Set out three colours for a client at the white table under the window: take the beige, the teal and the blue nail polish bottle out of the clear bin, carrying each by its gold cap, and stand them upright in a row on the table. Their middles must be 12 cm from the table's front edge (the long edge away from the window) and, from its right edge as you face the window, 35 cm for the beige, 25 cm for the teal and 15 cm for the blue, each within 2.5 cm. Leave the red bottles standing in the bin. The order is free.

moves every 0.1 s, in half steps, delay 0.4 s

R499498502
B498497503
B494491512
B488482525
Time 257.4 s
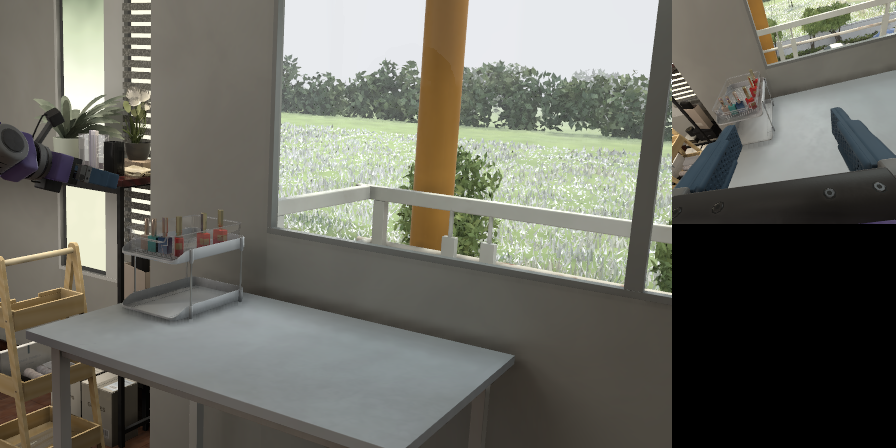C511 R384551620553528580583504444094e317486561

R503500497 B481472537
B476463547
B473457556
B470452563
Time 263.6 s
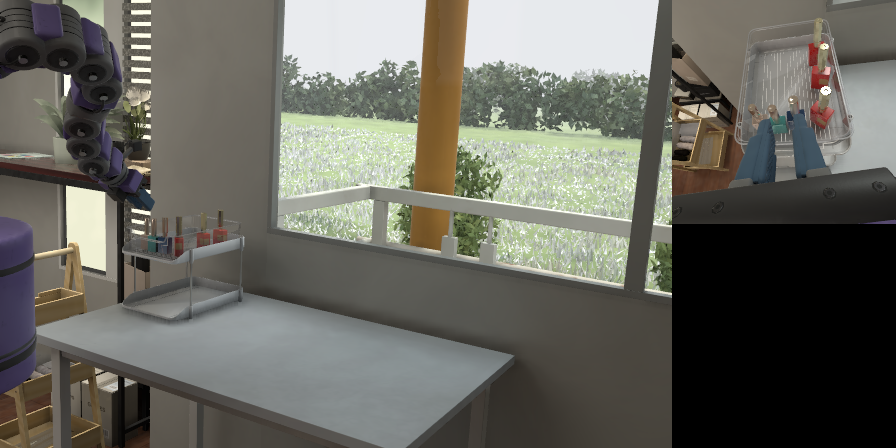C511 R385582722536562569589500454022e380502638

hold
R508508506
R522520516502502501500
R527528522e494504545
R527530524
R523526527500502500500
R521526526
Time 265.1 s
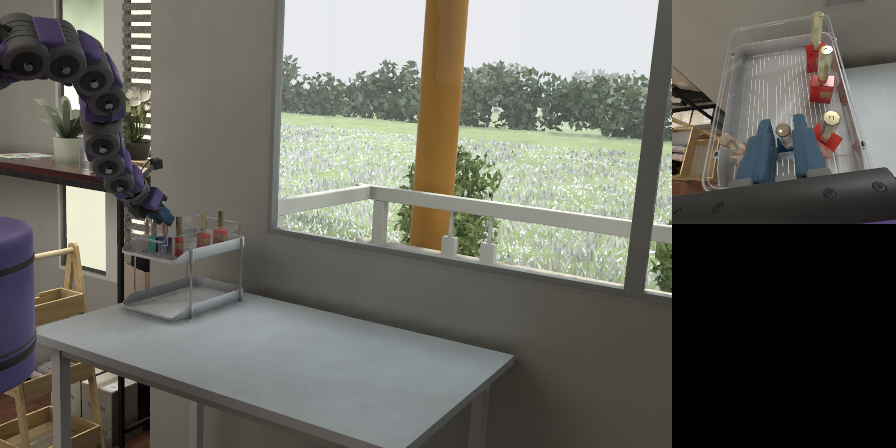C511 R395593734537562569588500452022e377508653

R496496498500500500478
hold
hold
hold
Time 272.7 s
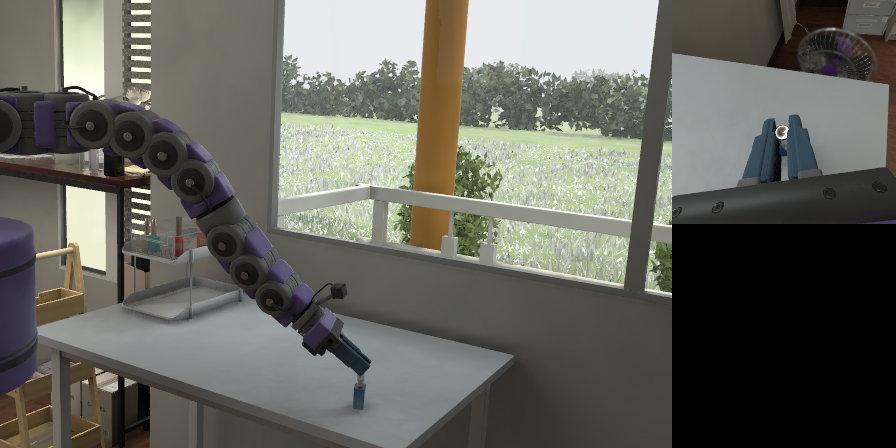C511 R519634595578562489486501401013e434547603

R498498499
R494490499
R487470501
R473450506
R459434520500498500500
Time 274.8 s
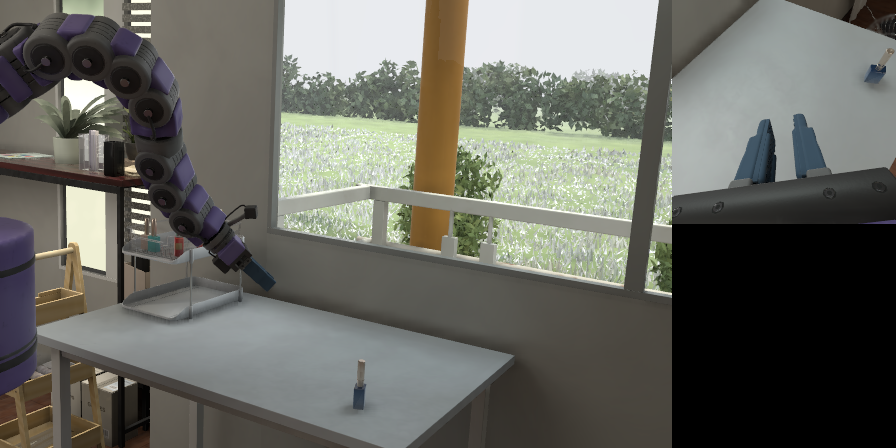C511 R469607638572568516521500402022e413510604

R419472579499472502500e456454579
R419468579499474502500e451452584
R421470579500474500500e455466561
R421472577502474501500e458474547
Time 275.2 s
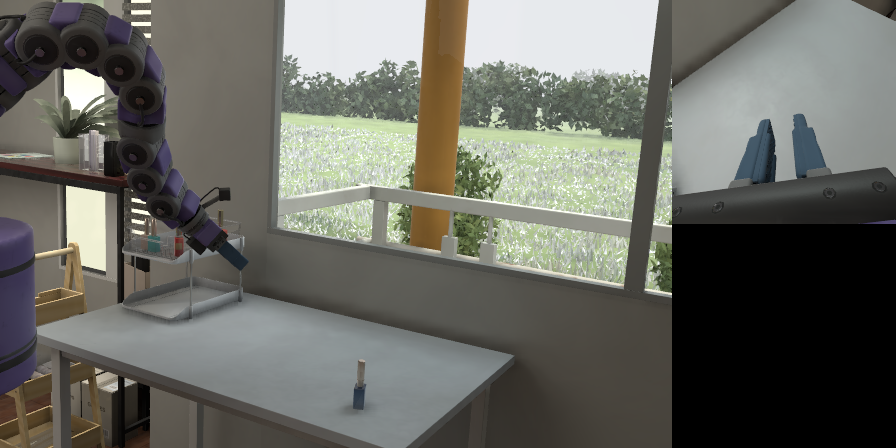C511 R450600658567568531542500409022e407505610

R420474575500474500500e457476545
R420474577500476500500e457480545
R420476577502476501500e456482547
R420478577503476499500
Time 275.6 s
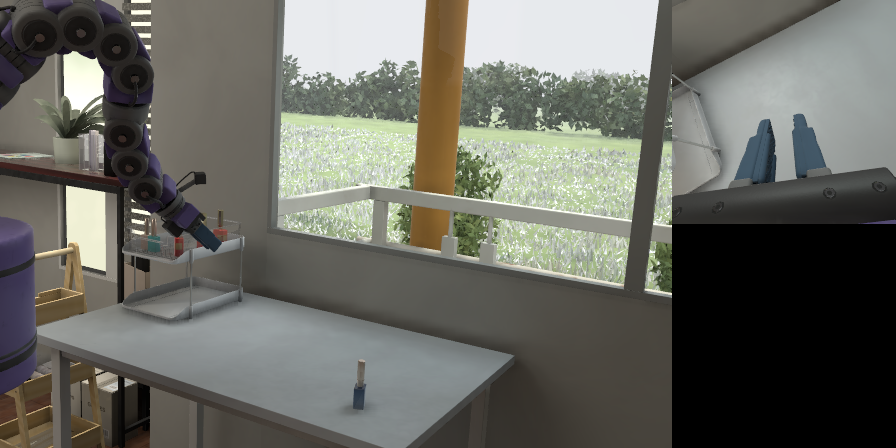C511 R433594675559568543559499419022e397496624

R420478577503478499500e465498535
R418480576505480498500
R420484575505480498500
R421488573505482498500
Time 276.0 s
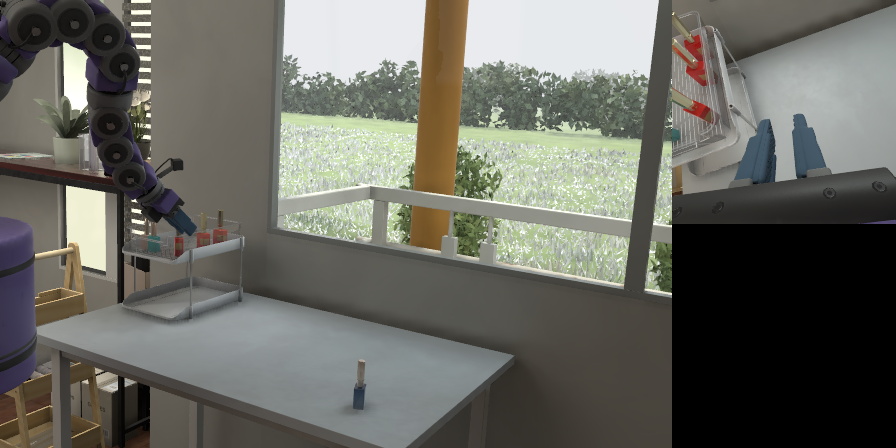C511 R415589692550568553573500432022e386491635

R427490569505486498500
R437492556505488498500e458506543
R452492542505492498500
R466494529503494499500
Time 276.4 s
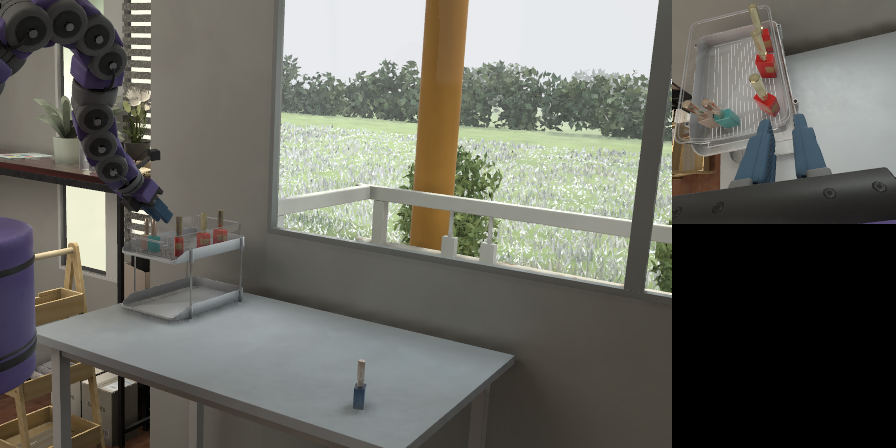C511 R399586707543567561582500442022e377491644

R477494518
R490496509
hold
hold
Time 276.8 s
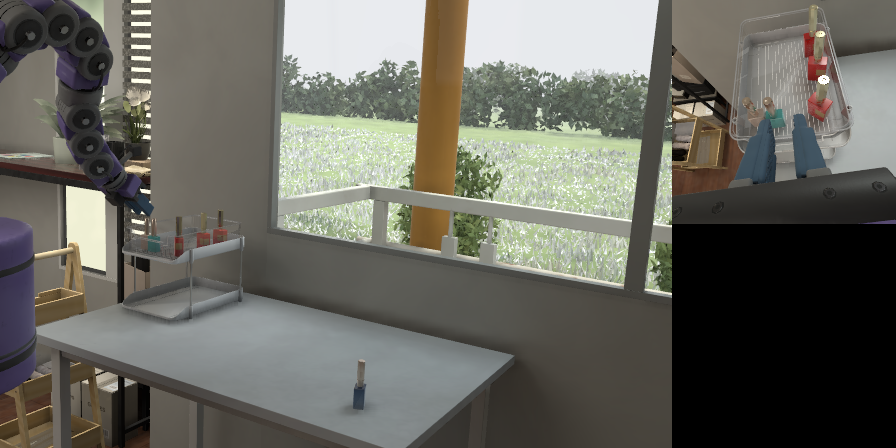C511 R385585721538564567587500451022e368492653

R500496496
hold
hold
R498498495
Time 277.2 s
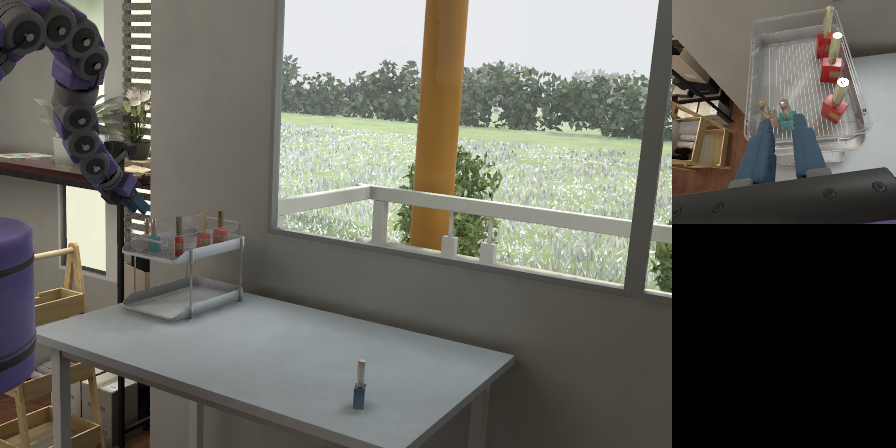C511 R381585725537564568588500452022e365492655

hold
hold
hold
R506510516503500499500
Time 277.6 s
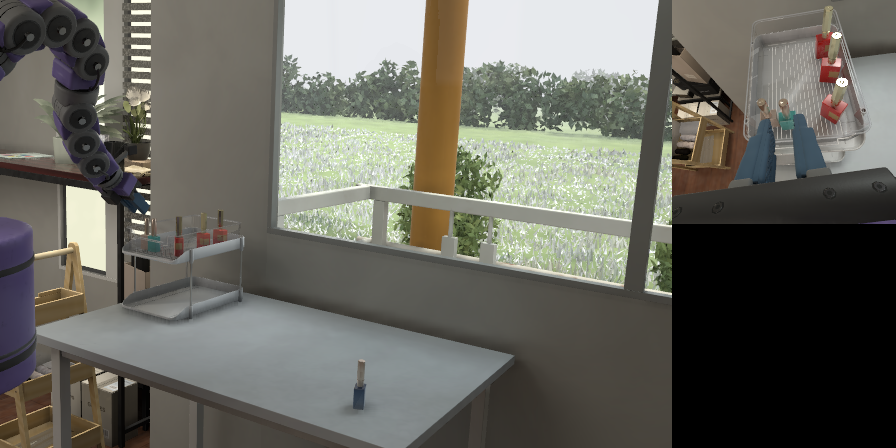C511 R381584725537564568588500452022e365492655

R516522533
R519532538
R517530536
R517524531
R511524524
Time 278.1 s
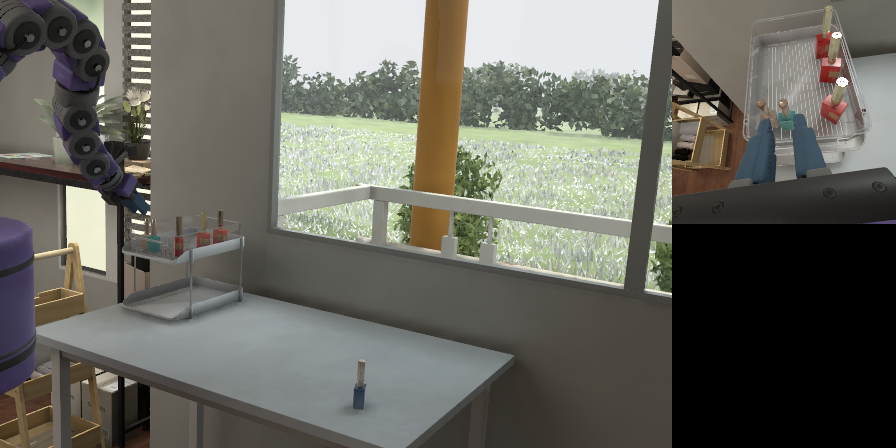C511 R381585725537564568588500452022e366493656

R509516519
R506508511
R500502504
hold
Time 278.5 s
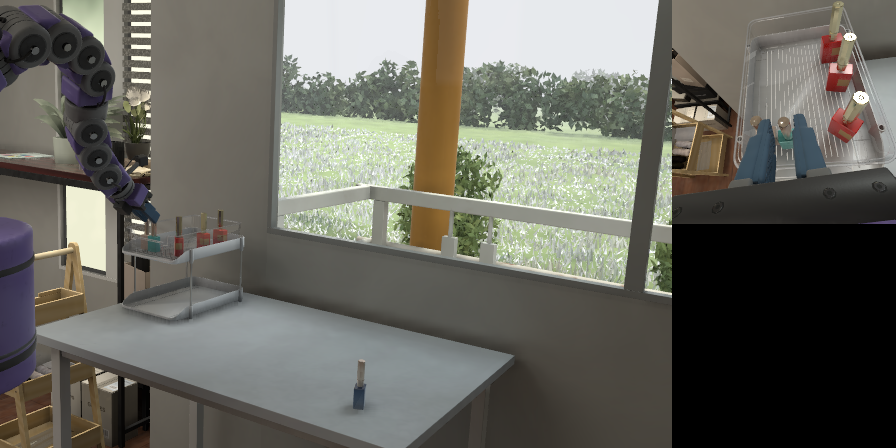C511 R386593735537563568588500452022e367501662

hold
hold
R499498497
hold
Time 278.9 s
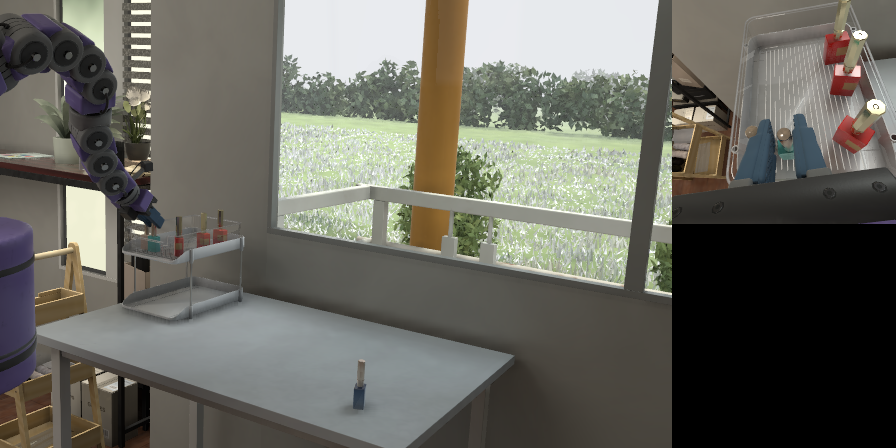C511 R388596738537563568588500452022e367504665

R498498499
hold
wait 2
R499496497500500500478
hold
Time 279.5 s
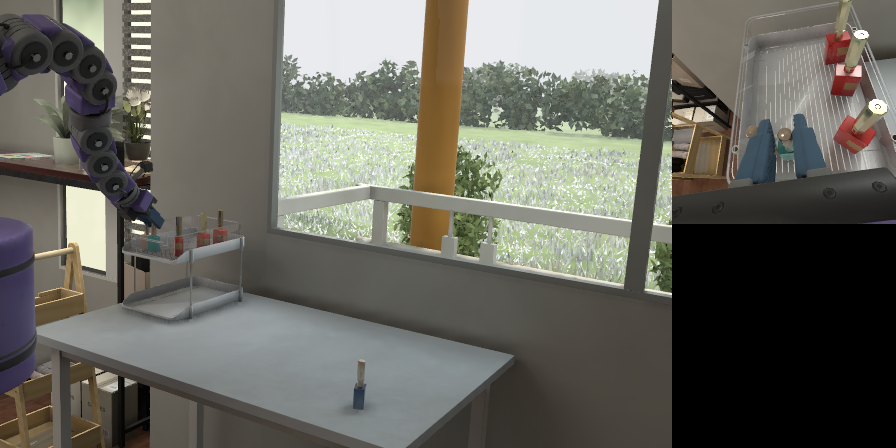C511 R388596738537563568588500452022e367505665

hold
hold
hold
hold
R499486497
